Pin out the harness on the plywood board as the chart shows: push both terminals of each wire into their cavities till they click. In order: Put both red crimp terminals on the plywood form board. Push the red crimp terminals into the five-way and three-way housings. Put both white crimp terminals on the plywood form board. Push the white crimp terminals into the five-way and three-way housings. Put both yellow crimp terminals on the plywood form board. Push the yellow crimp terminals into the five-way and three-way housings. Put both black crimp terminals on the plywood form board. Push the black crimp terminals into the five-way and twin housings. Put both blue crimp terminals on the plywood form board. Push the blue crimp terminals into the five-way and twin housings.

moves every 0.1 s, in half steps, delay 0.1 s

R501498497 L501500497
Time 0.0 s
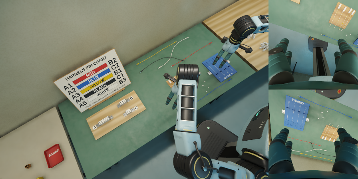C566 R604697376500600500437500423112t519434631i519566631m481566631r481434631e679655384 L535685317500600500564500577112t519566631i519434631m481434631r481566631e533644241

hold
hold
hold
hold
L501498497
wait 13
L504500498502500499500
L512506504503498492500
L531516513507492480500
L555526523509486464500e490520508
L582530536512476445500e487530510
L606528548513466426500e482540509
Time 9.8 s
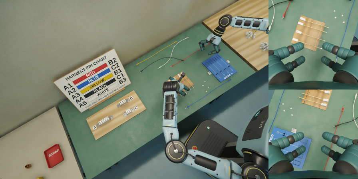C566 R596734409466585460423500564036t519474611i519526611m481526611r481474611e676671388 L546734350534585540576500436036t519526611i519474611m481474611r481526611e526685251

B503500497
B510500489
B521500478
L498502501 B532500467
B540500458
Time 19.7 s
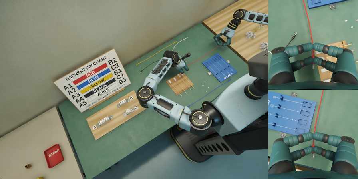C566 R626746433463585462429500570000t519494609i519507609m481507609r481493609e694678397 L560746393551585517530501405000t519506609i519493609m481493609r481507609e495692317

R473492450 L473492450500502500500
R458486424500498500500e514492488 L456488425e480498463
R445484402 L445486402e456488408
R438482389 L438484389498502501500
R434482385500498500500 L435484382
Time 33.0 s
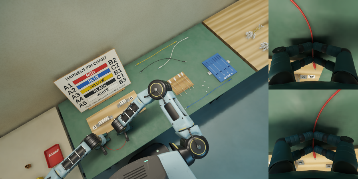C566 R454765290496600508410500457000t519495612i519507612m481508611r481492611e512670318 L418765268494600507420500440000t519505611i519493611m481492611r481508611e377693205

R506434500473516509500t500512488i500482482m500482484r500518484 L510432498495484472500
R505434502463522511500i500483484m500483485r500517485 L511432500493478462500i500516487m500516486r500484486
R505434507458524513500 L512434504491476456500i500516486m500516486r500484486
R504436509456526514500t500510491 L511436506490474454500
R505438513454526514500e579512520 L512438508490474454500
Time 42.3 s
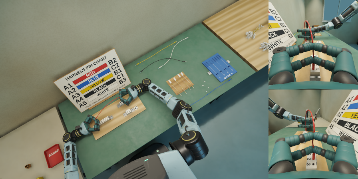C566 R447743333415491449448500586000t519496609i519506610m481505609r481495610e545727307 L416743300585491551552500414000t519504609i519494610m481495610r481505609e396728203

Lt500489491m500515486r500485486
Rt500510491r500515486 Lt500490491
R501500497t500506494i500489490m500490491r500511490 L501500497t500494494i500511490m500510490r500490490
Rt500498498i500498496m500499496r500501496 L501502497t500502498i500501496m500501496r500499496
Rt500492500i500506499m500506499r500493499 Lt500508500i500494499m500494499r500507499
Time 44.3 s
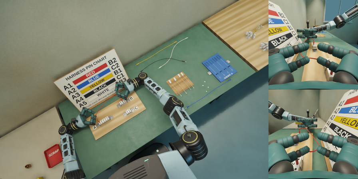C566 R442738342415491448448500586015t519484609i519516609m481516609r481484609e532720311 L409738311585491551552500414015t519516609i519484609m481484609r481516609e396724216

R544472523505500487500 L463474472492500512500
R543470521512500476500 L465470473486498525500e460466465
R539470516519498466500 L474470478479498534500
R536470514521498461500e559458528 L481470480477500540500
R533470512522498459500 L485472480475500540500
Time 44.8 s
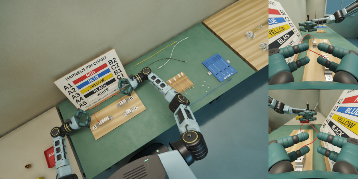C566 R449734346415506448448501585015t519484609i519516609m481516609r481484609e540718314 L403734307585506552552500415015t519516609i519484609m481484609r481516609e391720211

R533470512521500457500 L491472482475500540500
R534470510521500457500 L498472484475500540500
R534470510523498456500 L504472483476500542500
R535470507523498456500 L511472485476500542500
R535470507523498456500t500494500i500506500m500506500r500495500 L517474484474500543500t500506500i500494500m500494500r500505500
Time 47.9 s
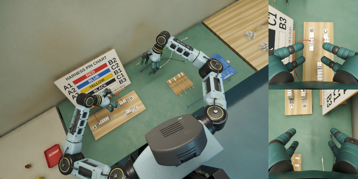C566 R500722382458585468449507586081t519452631i519548631m481548631r481452631e584691355 L447724329546585528552500415036t519526611i519474611m481474611r481526611e407697241

B520431500
B521430500
B521430499
B520432499
B519434500
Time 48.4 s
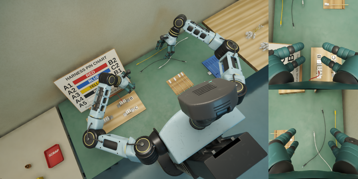C566 R526722411458585468449507586081t519452631i519548631m481548631r481452631e610691384 L473724358546585528552500415036t519526611i519474611m481474611r481526611e432697270

B518437500
B517441500
B516447500
B514452500
B512458499
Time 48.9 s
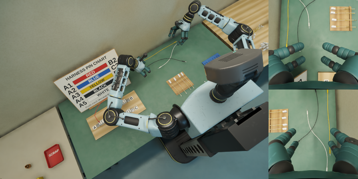C566 R549722436457585468449507586081t519452631i519548631m481548631r481452631e632691408 L496724383545585528552500415036t519526611i519474611m481474611r481526611e455697295

B510465500
B508473500
B506481500
B504488500
hold
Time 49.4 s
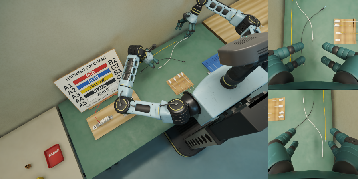C566 R561722450457585468449507586081t519452631i519548631m481548631r481452631e644691422 L508724396545585527552500415036t519526611i519474611m481474611r481526611e467697308

hold
hold
hold
hold
R517514506 L516514507
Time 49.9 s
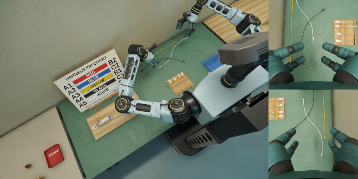C566 R562722450458585468449507586081t519452631i519548631m481548631r481452631e645691423 L508724397546585528552500415036t519526611i519474611m481474611r481526611e468697309

R533530512 L531530513
R552554522 L550554523
R563576528 L564576530
R566594529 L565594532
R558604526500502500500 L558604526
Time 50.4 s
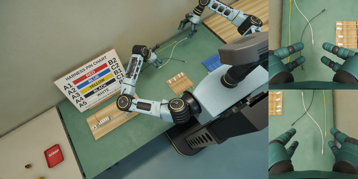C566 R568729453457585468449507586081t519452631i519548631m481548631r481452631e649693421 L514731400546585527552500415036t519526611i519474611m481474611r481526611e469700313

R542596518 L539596516
R525578509 L525578507
R514550503 L512550502
hold
L502510499501500502500
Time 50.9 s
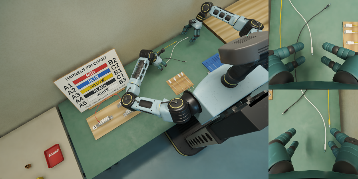C566 R576746457457584468450507586080t519452631i519548631m481548631r481452631e652698419 L522748404546585527552499415036t519526611i519474611m481474611r481526611e474707316

hold
hold
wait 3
R498496496 L498498496
hold
L498500496
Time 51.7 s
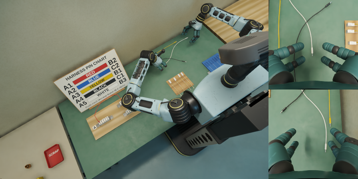C566 R576747457457585468450507586080t519452631i519548631m481548631r481452631e653699419 L522749404545585527552500415036t519526611i519474611m481474611r481526611e474708316

hold
hold
R503506503
R507514506
R512526513
R515536515
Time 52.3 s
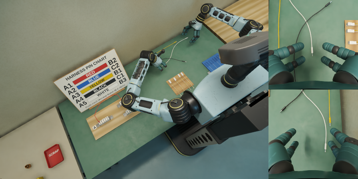C566 R576748458457585468450507586080t519452631i519548631m481548631r481452631e652699419 L522749404545585527552500415036t519526611i519474611m481474611r481526611e474708316

R515542515
R512546513
R507542508
R506534504
R507520495
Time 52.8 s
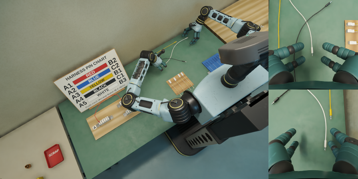C566 R579756461457584468450507586080t519452631i519548631m481548631r481452631e650701419 L522749404545585527552500415036t519526611i519474611m481474611r481526611e474708316

R510510487
R512502478e524494495
R517500472
R519498466
R521498466
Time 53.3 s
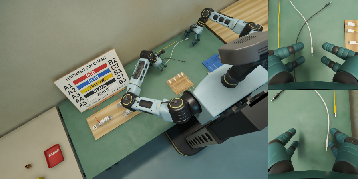C566 R581758458457585469450507586080t519452631i519548631m481548631r481452631e653702418 L522749404545585527552500415036t519526611i519474611m481474611r481526611e474708316

R518498469
R514496475t500505499i500495499m500495498r500505498
R508488484500500500500t500512489i500488488m500486487r500513487
R501474493503502501500t500514485i500487486m500485485r500515485
R494460502505502502500t500515484i500485483m500485484r500515484
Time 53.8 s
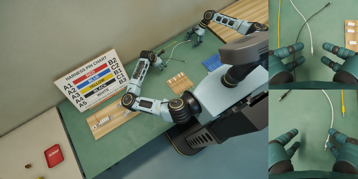C566 R583758453457585469450507586064t519461625i519540626m481539625r481460625e659701416 L522749404545585527552500415036t519526611i519474611m481474611r481526611e474708316

R487450510506504504500t500510488i500488487m500490488r500510488
R474452521506504504500t500502499i500495498m500496498r500504498
R466462529506506504500t500502498i500497497m500498497r500502497
R465476530506506504500t500504498i500494497m500495497r500506497
R469488525t500510494i500487492m500487493r500513493
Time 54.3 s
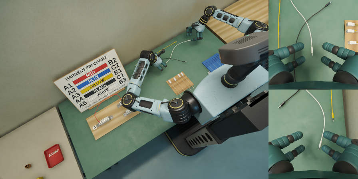C566 R580750457454585473452502588039t519472613i519528614m481527613r481472613e659699417 L522749404545585527552500415036t519526611i519474611m481474611r481526611e474708316

R480496515t500501499i500499499m500498499r500502499
Ri500504500m500503500r500496500
hold
Rt500498500m500504501
R499498498
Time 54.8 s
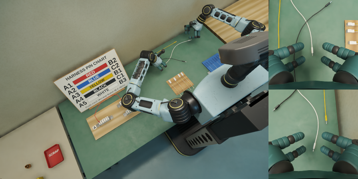C566 R576749460453585475454501589035t519474611i519526611m481525610r481474610e655699418 L522749404545585527552500415036t519526611i519474611m481474611r481526611e474708316

R499498498502500499500
hold
hold
R500506500500504500500t500504499i500496499m500496499r500505499 L503506501t500496498i500504498m500504498r500496498
R500514500500506500500t500511499i500490499m500490499r500511499 L506514504t500490498i500510498m500510498r500490498
R501528502500510500500t500510499i500490499 L512526508500498500500t500490499i500510499m500510499r500490499
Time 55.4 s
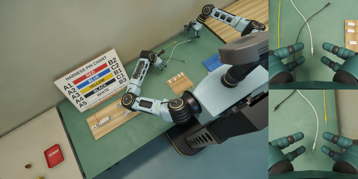C566 R576749460453585476454500589035t519474610i519526611m481526611r481475610e655699418 L522749404545585527552500415035t519525610i519474610m481474610r481526610e474708316

R499536503501514502500t500506499i500494499m500494499r500506499 L515536511500496500500t500498499i500504499m500504499r500497499
R499542503501518502500i500498499m500498499 L515542511502494499500t500496497i500508496m500508496r500492496
R499546503500520500500t500503498i500496497m500495497r500504497 L515544511502494499500t500498499i500502499m500503499r500497499
R500548504502522499500t500501499i500498499m500498499r500502499 L513548510502494499500t500494498i500506497m500506497r500493497
R499548503502522499500t500502499i500496498m500496498r500504498 L509548507500494500500t500501502i500499502m500499502r500501502
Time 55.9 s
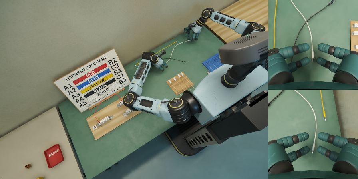C566 R576756461451585480462500593016t519485609i519517609m481516609r481484609e656702417 L524756407545585529554500416014t519516607i519485607m481486607r481514607e476711318

R499540503502520499500t500499501i500500501m500500501r500499501 L506542504500494500500t500499500i500503500m500503500r500497500
R498532501500516500500m500501501 L503532501t500501502i500498502m500498502r500502502e505506502
R500518500501512502500t500499501 L502520499r500502501
Rr500499501 Lt500501501
hold
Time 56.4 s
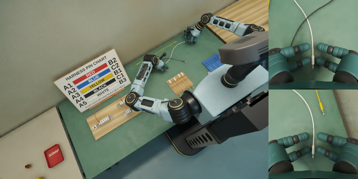C566 R576764462449585486474500597014t519485609i519515609m481515609r481485608e657704415 L526764408544585530556500417012t519515609i519486608m481486608r481514608e478713319

hold
Lm500499501r500501501
hold
Lm500498502
R499498498r500499501 L499498498r500502502
R499496498t500505500i500495500m500496501r500504501 L499496498t500495499i500505500m500504501r500496501
Lt500495500
Rt500505500m500495500r500505500 Lt500495500m500505500r500495500
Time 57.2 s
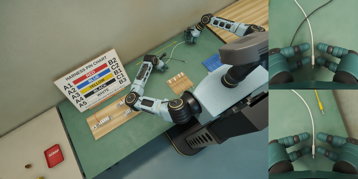C566 R576764462448585487476500597010t519487609i519513609m481513609r481487609e657704415 L526764408544585530557500418010t519513609i519487609m481487609r481513609e478713319

Rt500505500i500495500m500495500r500505500 Lt500495500i500505500m500505500r500495500
Rt500505500i500495500m500495500r500505500 Lt500495500i500505500m500505500r500495500
Rt500505500i500495500m500495500r500505500 Lt500495500m500505500r500495500
Rt500501500i500499500m500499500r500501500 Lt500500499i500500499m500501500r500499500
Rt500501498i500499498m500498498r500502498 Lt500500499i500501499m500502498r500498498
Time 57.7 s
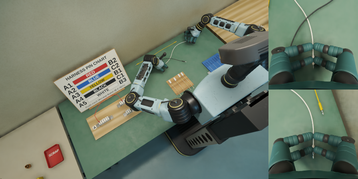C566 R576764462448585487476500597000t519494610i519507609m481507610r481493609e657704415 L526764408544585530557500418000t519506609i519493609m481493610r481507610e478713319

R501498497500498500500t500500498 L499498498
R505492491500494500500t500502499i500497498m500497498r500503498 L498492496502502499500t500498499i500503498m500503497r500497497
R513484484500488500500i500497499 L499486492502506499500i500504498m500504498r500496498
R523480471500482500500 L502482484500510500500t500497498m500504497r500496497
R530480457500478500500t500502499e530482494 L507480475500512500500t500499500i500501500m500502499r500498499
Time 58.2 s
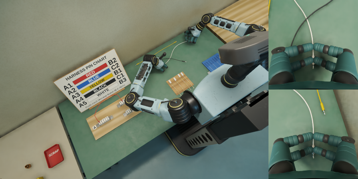C566 R577763461449585486472500596000t519494609i519507609m481507609r481493609e658704415 L525763408544585530555500417000t519506608i519494608m481493609r481507609e477713318

R535484449499478498500 L512484467500512500500
R538490444499478498500 L515488462500512500500i500501499
R539494443500480500500 L518494458500512500500t500499499
R539498441500482500500 L519498458500512500500
R539498441498482501500t500501499 L521500457500510500500
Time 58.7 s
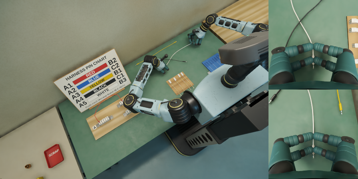C566 R584760451452585479459499591000t519494609i519507609m481507609r481493609e665700413 L528760401546585526549500413000t519506609i519493608m481493609r481507609e476712315

R536498440498484501500i500498499 L521500455500510500500
R539500441497484499500 L521498455500510500500
R537498442499484498500 L521498455500510500500
R539498441499482498500 L523498456499510498500
R538498439500482500500 L521498457499510498500
